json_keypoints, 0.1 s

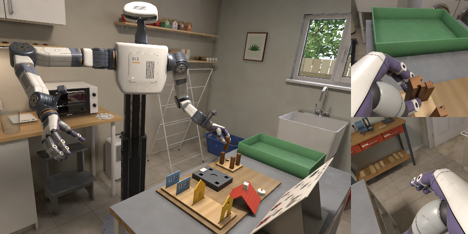R 599 -331 1170, 28 71 -64, 93 -37 0, 96, tips 15 -12 123, 21 106 124, 4 106 125, -13 107 122, -28 104 102. L 300 477 999, 62 31 -72, 44 -90 0, 16, tips 15 -31 124, 23 -62 126, 6 -61 125, -10 -41 58, -21 -41 53. Base. Camera 1392 -275 1515, -89 34 -29, 34 94 7
{"right": {"points": [564.5, -416.7, 1247.5, 544.9, -309.8, 1170.4, 652.5, -353.1, 1170.2], "thumb": [15.0, -12.0, 123.1], "index": [21.1, 105.7, 124.2], "middle": [4.0, 106.2, 125.3], "ring": [-12.5, 106.7, 121.6], "little": [-28.1, 104.4, 102.2]}, "left": {"points": [225.9, 440.4, 1086.0, 307.9, 461.2, 999.1, 292.1, 493.2, 999.2], "thumb": [15.4, -30.7, 124.3], "index": [23.4, -61.6, 125.5], "middle": [6.3, -61.3, 125.4], "ring": [-9.5, -40.6, 57.9], "little": [-21.4, -40.6, 52.7]}, "base": [0.0, 0.0, 0.000]}

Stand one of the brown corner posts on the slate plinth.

{"right": {"points": [564.7, -416.9, 1247.4, 545.1, -310.0, 1170.2, 652.7, -353.3, 1170.0], "thumb": [14.9, -11.9, 123.1], "index": [21.1, 105.6, 124.3], "ring": [-12.6, 106.7, 121.6]}, "left": {"points": [253.7, 394.3, 1110.4, 333.2, 421.6, 1024.2, 324.2, 440.3, 1024.3], "thumb": [15.9, -38.7, 122.3], "index": [22.8, -57.5, 124.4], "middle": [5.6, -56.2, 123.5], "ring": [-10.5, -41.6, 56.9], "little": [-21.4, -41.6, 50.7]}, "base": [0.0, -0.1, 0.000]}
